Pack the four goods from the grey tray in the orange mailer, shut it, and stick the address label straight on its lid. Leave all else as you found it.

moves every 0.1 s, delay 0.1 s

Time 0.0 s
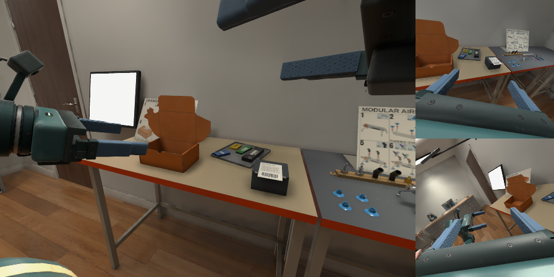C518 R509494298429506571569530566110e596548261 L460526327566530569570510429110e388577299 E533518

hold
R500498500 L500498500
R500492500e500492500 L500492500e500492500
R500484500e500484500 L500484500e500484500
R500478499e500478500 L500478500e500478501
R500475500e499476500 L500475500e499474502
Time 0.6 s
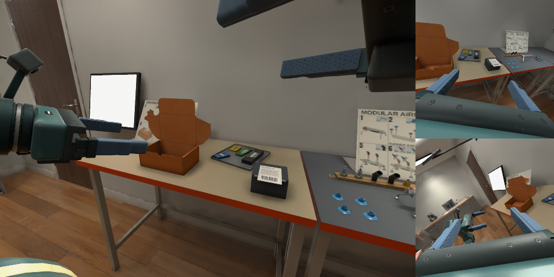C518 R509493298429506571569530566110e596549261 L460525327566530569570510429110e388577299 E533518

R500477500e499478500 L500477500e499477501
R500481500e500481500 L500481500e500481500
R500482500e500482500 L500482500e500482499
R500482500e500482500 L500482500e500482499
R500481500e500481500 L500481500e500481500
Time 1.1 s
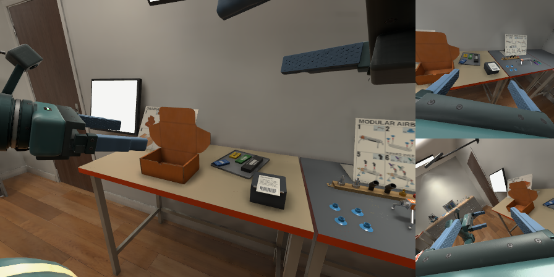C518 R509492298429506571569530566110e596548261 L460524328566530569570510429110e388575299 E533518

R500482500e500482500 L500482500e500482500
R500482500e500482500 L500482500e500482500
R500484500e501483500 L500484500e501484499
R500489500e501488499 L500489500e502490498
hold
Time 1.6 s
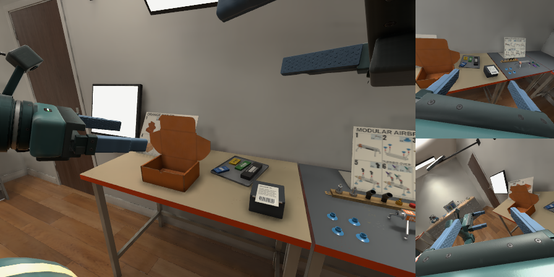C518 R509493298429506571569530566110e596548261 L460525328566530569570510429110e388576299 E533518

L500500500
hold
hold
R500499500
hold
B502503501
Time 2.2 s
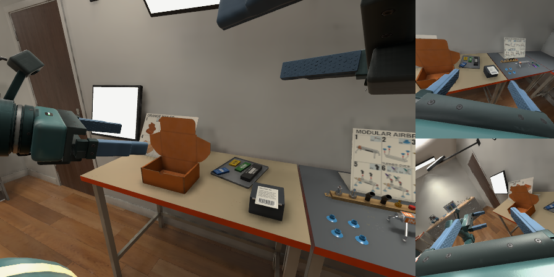C518 R509494298429506571569530566110e596548261 L460526327566530569570510429110e388576299 E533518

B505506502
B508510502
B511513503
B513516504
B515519505
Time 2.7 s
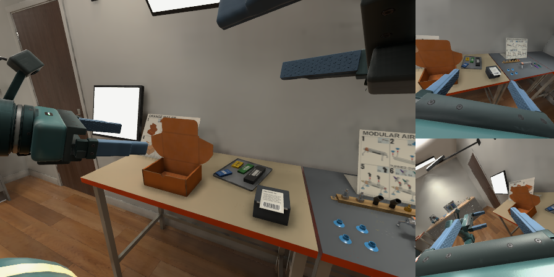C518 R509494298429506571569530566110e597548260 L460526327566530569570510429110e389576298 E533518

B518523506
B521526507
B522528507
B524530508
B526532508
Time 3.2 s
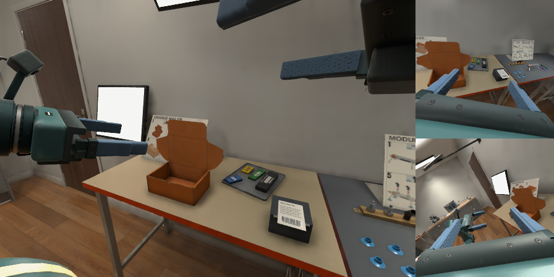C518 R509494298429506571569530566110e597548259 L460526327566530569570510429110e389576297 E533518

B527534509
B528536509
B529537509
B530538510
B531538510
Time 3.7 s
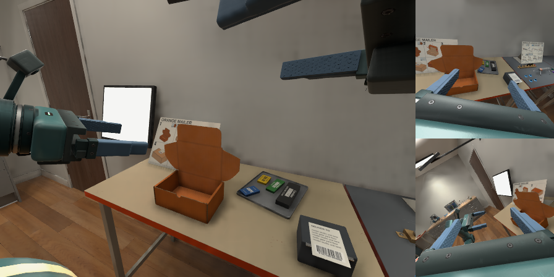C518 R509494298429506571569530566110e597548259 L460526327566530569570510429110e389576297 E533518

B531539510
B531539510
B530538510
B530537510
B529537509
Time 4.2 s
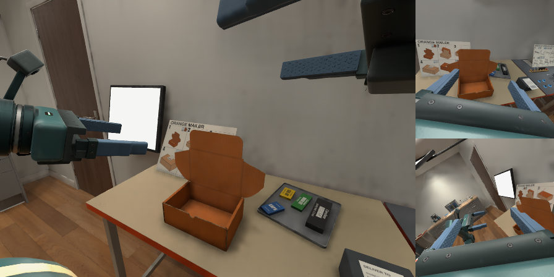C518 R509494298429506571569530566110e597548258 L460526327566530569570510429110e389576296 E533518

B528535509
B526533509
B525532508
B524530507
B522527507
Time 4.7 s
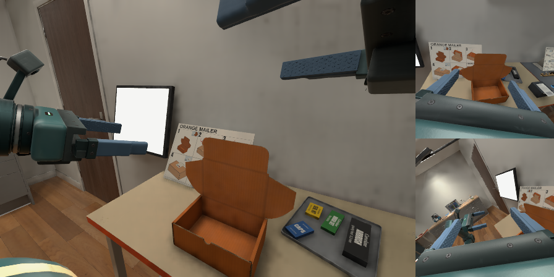C518 R509494298429506571569530566110e597548259 L460526327566530569570510429110e389576297 E533518

B519524507
B517521505
B515518504
B512515504
B509512504
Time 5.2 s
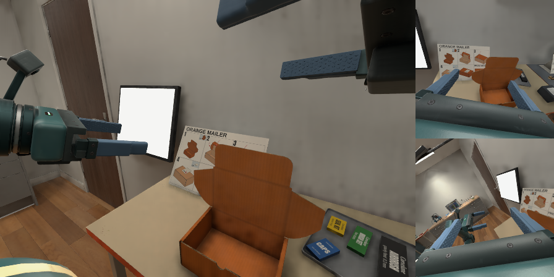C518 R509494298429506571569530566110e597548260 L460526327566530569570510429110e389576298 E533518

B507509502
B504505501
hold
hold
hold
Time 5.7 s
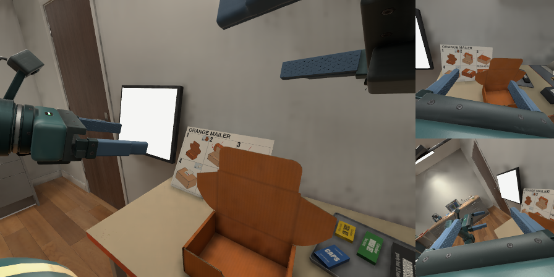C518 R509494298429506571569530566110e596548261 L460526327566530569570510429110e388576299 E533518

hold
hold
E488512
E462536
E430567
E406589
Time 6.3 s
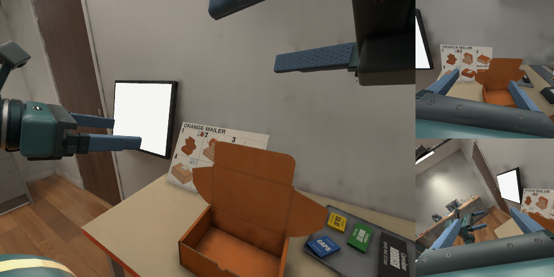C521 R505493299426506567565530570110e594547266 L455525325563530572573510433110e385575293 E530521

E401594
E417579
E448549
hold
hold
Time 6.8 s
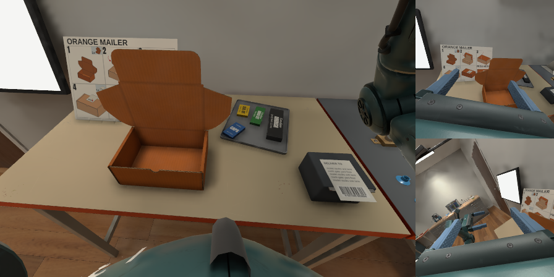C546 R473483297404506528528530591110e567537307 L415515299525530592595510471110e367565239 E504545

hold
hold
hold
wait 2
Re515490497
Re526480493
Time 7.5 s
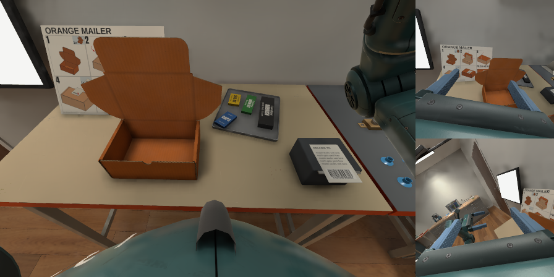C547 R471482296403506525525530592110e565536309 L413514296522530593596510474110e366565235 E502547

Re530479491
Re528478489
Re522481490
hold
hold
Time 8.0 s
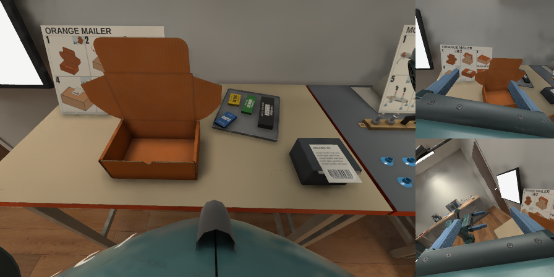C547 R471482296403506525526530592110e579525305 L413514296522530593596510474110e366565235 E502547

hold
hold
R504505505499502499500 L497506503498501501500
R510513511498505498496 L494514507495503501500
R517524520496509496500 L489526513491506502500
R524532526495512494490 L484536517488508504500
